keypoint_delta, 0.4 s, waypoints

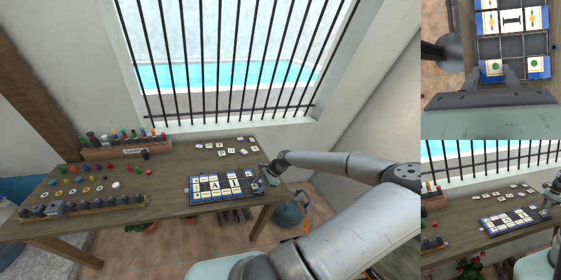R 250 661 429, -42 90 -6, -14 0 99, 49. Camera 703, 0 63 78, 100 0 0

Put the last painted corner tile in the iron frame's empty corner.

R501505500498500511501500489
